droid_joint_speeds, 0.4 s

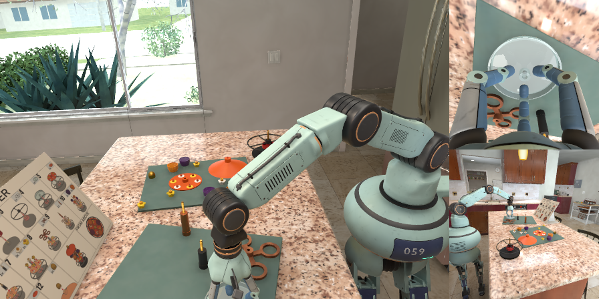R joints 59 54 59 5 64 48, 330 -564 949, 0 0 -100, -32 -95 0, 36, tips 0 -27 146, 22 13 146, -23 13 145. Torso joints 302. Base. Camera 880 -532 1590, -91 -4 -42, -2 100 -6

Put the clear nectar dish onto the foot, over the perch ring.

[0.00, 0.02, 0.00, 0.00, -0.02, 0.00, 0.74, 0.000, -0.012, 0.008, 0.018, 0.011, 0.008, -0.016, 0.011, 0.008, 0.000, 0.000, 0.000, 0.000]
